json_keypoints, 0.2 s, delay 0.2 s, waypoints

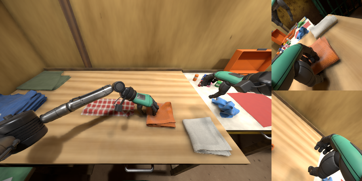R 484 -336 982, 29 4 -95, 95 13 30, 50, tips 15 14 124, 21 79 125, 4 80 125, -13 80 122, -28 82 109. L 451 -68 842, -3 -26 -97, 10 96 -26, 39, tips 15 -21 124, 21 -75 125, 4 -75 125, -13 -73 122, -28 -75 109. Base. Head 0 32. Camera 164 0 1261, 75 0 -66, 0 -100 0
{"right": {"points": [448.9, -341.3, 1096.7, 451.1, -340.7, 971.7, 517.2, -331.4, 992.5], "thumb": [14.7, 14.4, 124.4], "index": [21.1, 79.2, 125.2], "middle": [4.2, 79.5, 125.2], "ring": [-12.6, 79.8, 121.6], "little": [-28.0, 82.1, 109.4]}, "left": {"points": [454.0, -37.0, 957.5, 454.0, -39.5, 834.0, 447.9, -96.2, 849.2], "thumb": [15.2, -21.0, 124.1], "index": [21.2, -74.6, 125.5], "middle": [4.0, -75.4, 125.1], "ring": [-12.8, -72.9, 121.7], "little": [-27.7, -74.6, 108.9]}, "base": [0.0, 0.0, 0.000], "head": [0.001, 0.551]}

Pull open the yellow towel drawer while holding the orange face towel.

{"right": {"points": [449.3, -341.4, 1096.8, 451.4, -341.0, 971.8, 517.2, -330.6, 992.5], "thumb": [14.8, 14.2, 124.4], "index": [21.0, 79.7, 125.2], "middle": [4.2, 79.6, 125.2], "ring": [-12.6, 80.3, 121.7], "little": [-28.0, 82.3, 109.4]}, "left": {"points": [454.5, -36.1, 954.5, 451.7, -63.0, 837.1, 449.7, -82.0, 843.2], "thumb": [17.7, -49.1, 116.5], "index": [20.0, -57.2, 122.3], "middle": [4.0, -64.3, 123.2], "ring": [-12.8, -65.9, 121.7], "little": [-27.7, -68.0, 108.9]}, "base": [-0.1, -0.3, 0.000], "head": [0.000, 0.553]}
